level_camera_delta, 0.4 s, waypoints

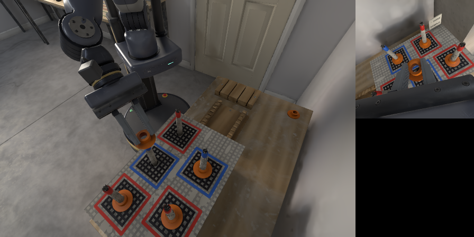R -95 300 194, 46 67 -58, -78 1 -62, 26. Base. Camera 609, -5 79 61, 100 6 0

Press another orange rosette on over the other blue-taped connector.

R502558498500500500474 B500500500
